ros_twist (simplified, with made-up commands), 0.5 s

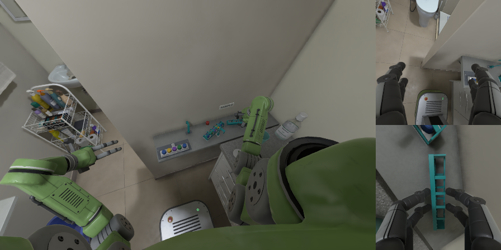R 515 -513 962, 34 -10 -93, 91 -20 36, 28, tips 18 -22 147, 18 22 146, -18 22 146, -18 -22 146. L 448 287 1077, 55 -24 -80, 8 -94 34, 126, tips 18 74 147, 18 -74 147, -18 -74 147, -18 74 147. Base. Head -16 53. Camera 104 -21 1620, 58 -17 -80, -28 -96 0

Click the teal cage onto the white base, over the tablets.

right_twist: {linear: {x: 0.015, y: 0.003, z: -0.009}, angular: {x: -0.15, y: -0.66, z: -0.13}}
right_gripper: {position: 0.028}
right_thumb: {thumb_x: 0.000, thumb_y: 0.000, thumb_z: 0.000}
right_index: {index_x: 0.000, index_y: 0.000, index_z: 0.000}
right_middle: {middle_x: 0.000, middle_y: 0.000, middle_z: 0.000}
right_ring: {ring_x: 0.000, ring_y: 0.000, ring_z: 0.000}
left_twist: {linear: {x: 0.000, y: 0.000, z: 0.000}, angular: {x: 0.00, y: 0.00, z: 0.00}}
left_gripper: {position: 0.126}
left_thumb: {thumb_x: 0.000, thumb_y: 0.000, thumb_z: 0.000}
left_index: {index_x: 0.000, index_y: 0.000, index_z: 0.000}
left_middle: {middle_x: 0.000, middle_y: 0.000, middle_z: 0.000}
left_ring: {ring_x: 0.000, ring_y: 0.000, ring_z: 0.000}
cmd_vel: {linear: {x: 0.000, y: 0.000}, angular: {z: 0.000}}
head: {pan: 0.00, tilt: 0.00}
